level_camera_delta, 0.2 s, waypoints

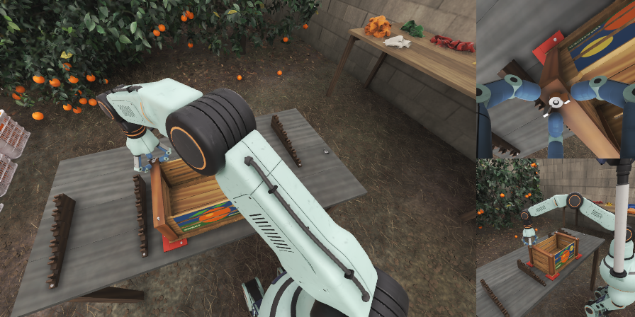R -304 539 406, 0 100 0, 68 0 -73, 37, tips 0 -27 132, 23 13 132, -23 13 133. Base. Head -18 52. Camera 721, 0 79 62, 100 0 0

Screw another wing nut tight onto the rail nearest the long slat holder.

R500500500500514500490t500504500i495497500m505496500 B501500500 E500500
